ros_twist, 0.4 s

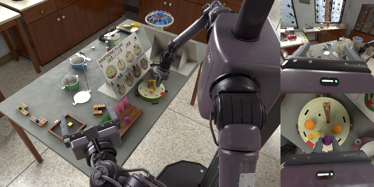R 325 -467 68, 25 11 -96, 38 -92 -1, 28. L 457 257 591, 57 -82 -7, -82 -58 0, 110. Base. Camera 246 594 1041, 13 -69 -71, -98 -19 0

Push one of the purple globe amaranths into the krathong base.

right_twist: {linear: {x: -0.001, y: 0.001, z: -0.030}, angular: {x: 0.00, y: 0.00, z: 0.00}}
right_gripper: {position: 0.000}
left_twist: {linear: {x: -0.001, y: 0.001, z: 0.000}, angular: {x: 0.00, y: 0.00, z: 0.00}}
left_gripper: {position: 0.110}
cmd_vel: {linear: {x: 0.000, y: 0.000}, angular: {z: 0.000}}
